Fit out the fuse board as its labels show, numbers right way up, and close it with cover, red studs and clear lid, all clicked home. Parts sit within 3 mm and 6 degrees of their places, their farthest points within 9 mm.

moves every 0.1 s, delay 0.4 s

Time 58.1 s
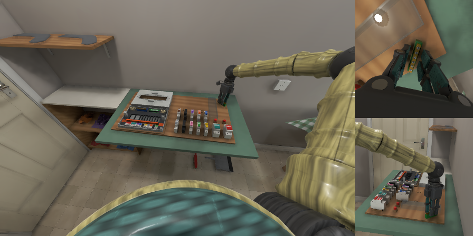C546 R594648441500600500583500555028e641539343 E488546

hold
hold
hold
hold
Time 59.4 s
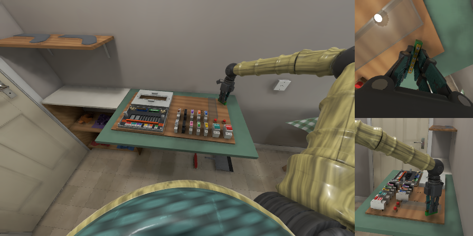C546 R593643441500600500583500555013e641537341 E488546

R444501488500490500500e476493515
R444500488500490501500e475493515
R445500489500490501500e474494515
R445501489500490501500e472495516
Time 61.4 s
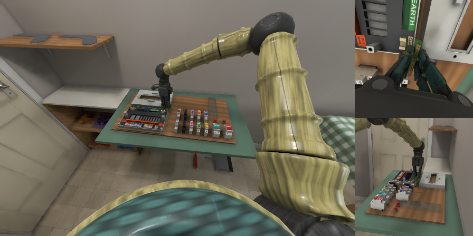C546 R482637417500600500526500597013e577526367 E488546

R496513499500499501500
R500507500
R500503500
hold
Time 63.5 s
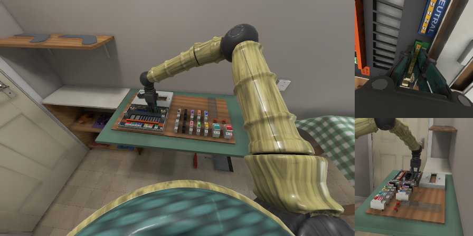C546 R461647413501600499513501599013e559534371 E488546

R500502500
R500505500
R500509500
R500513500e500509503
R500515500
R500516500
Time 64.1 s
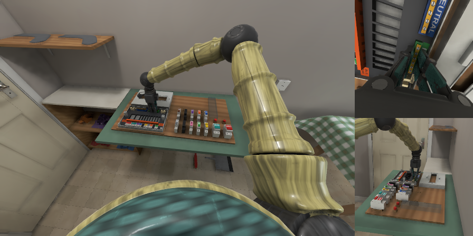C546 R461647413500600499513501599013e559534371 E488546

hold
hold
R500509500
R500504500
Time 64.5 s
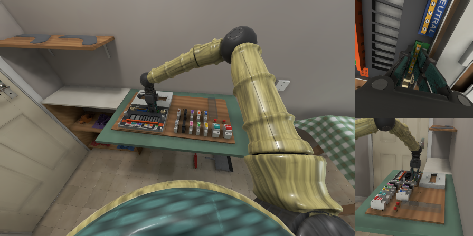C546 R461647413500600499513501599013e559535372 E488546

R500500500
R500498500
hold
hold
R500498500500500500510
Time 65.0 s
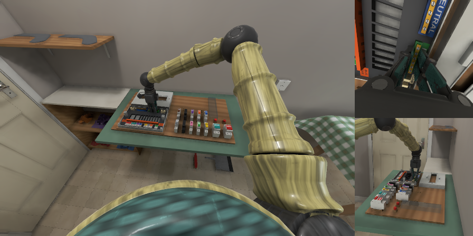C546 R461647413500600499513501599013e559534371 E488546

R500498500500500500508
hold
hold
hold
hold
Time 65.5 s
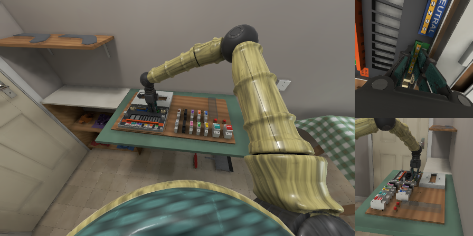C546 R461647413500600499513501599018e559534371 E488546

R500494499
R500487499
R503475499e508488495
R508466497500500500539e515483493
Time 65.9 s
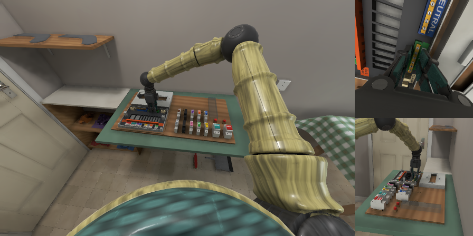C546 R461647413500600499513501599022e559534371 E488546

R523467491e528479490
R538477484e539480488
R547488481e546484487
R550496480e548488486
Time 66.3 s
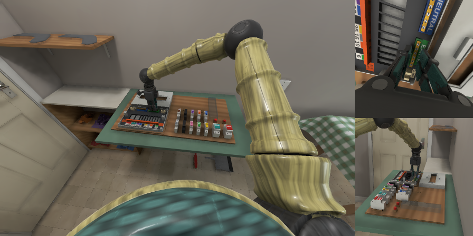C546 R462639412500600499513501599021e561531370 E488546

R550500480e547491486
R551500479e548493484
R551499479e547494482
R551500479e548496480
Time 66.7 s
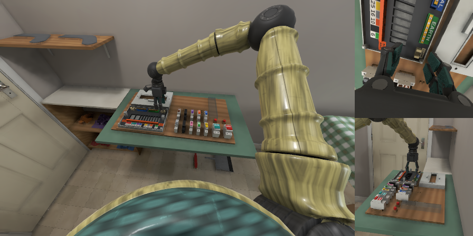C546 R479631406500600499513501599060e576522365 E488546

R550500480e548498479
R550500479e548500477
R550500479e548502475
R550500479500500499500e548504473
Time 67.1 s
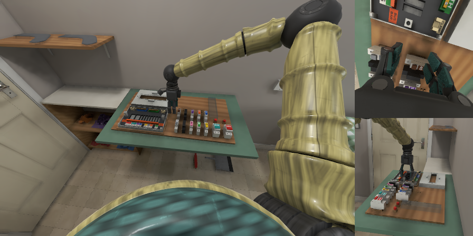C546 R498630398500600499513501599060e597519358 E488546

R551499480e549506470
R551499480e549509467
R551500479e549513465
R550500479e549516463
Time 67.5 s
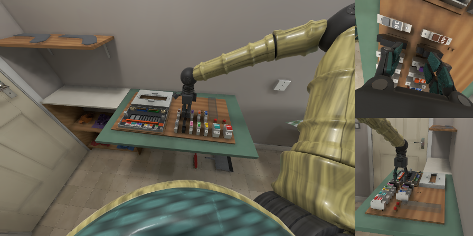C546 R522630389500600500513501599060e619519348 E488546

R551500480e549520460
R550500480e548525458
R551500479500500499500e548532454
R550499480e548539451
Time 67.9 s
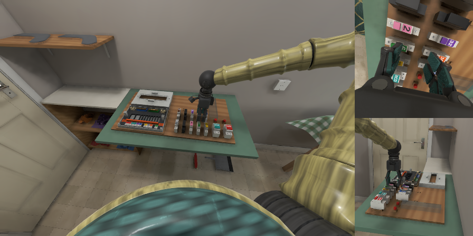C546 R544630380500600500513500599060e641523334 E488546

R546499482
R541500483
R532500487e528552466
R522500491e519547477
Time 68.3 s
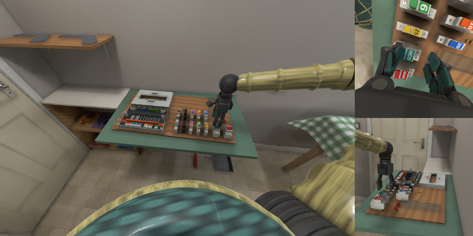C546 R566630372499600500513500599060e663535316 E488546

R512502496
R505502499
hold
hold
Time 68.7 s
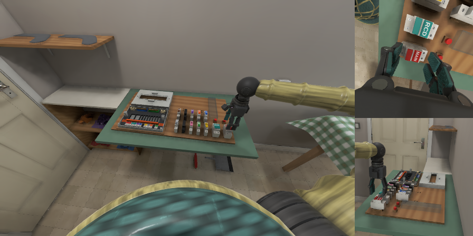C546 R582630365499600500513500599060e679557297 E488546

R500500500500500500500
hold
hold
R499502500
